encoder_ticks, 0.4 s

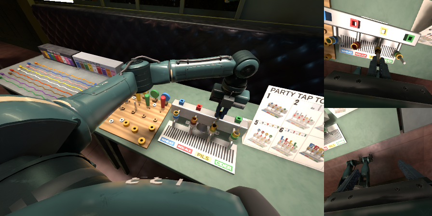R joints 9 111 12 121 -61 97 -147, 309 -368 384, 0 0 -100, 0 -100 0, 110. L joints 79 14 -76 78 77 -98 68, 508 29 208, 0 0 -100, 11 -99 0, 9. Torso joints 436. Base. Head 32 45. Camera 98 43 587, 60 37 -71, 52 -85 0
2149,3309,2189,3426,1353,3148,381,110,2946,2202,1178,2933,2926,932,2825,9,436,0,0,2048,2407,2560

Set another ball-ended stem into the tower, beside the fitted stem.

2149,3309,2189,3426,1353,3148,381,110,2916,2203,1164,2928,2901,961,2820,0,436,0,0,2048,2407,2560
